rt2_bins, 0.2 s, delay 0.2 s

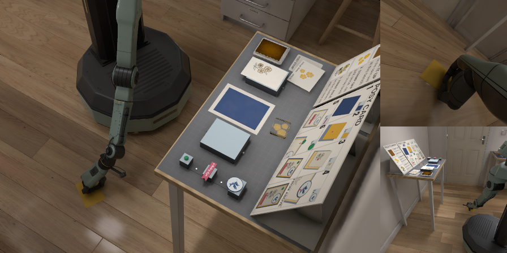R 377 -468 -1, -5 -11 -99, -4 -99 11, 0, tips 23 44 126, 25 68 128, 8 52 82, -13 49 74. Base. Camera 1451 -676 2079, -45 32 -84, 57 82 1

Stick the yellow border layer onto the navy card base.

0 128 129 128 129 129 128 195 127 120 128 127 136 129 128 128 131 128 128 131 128 128 128
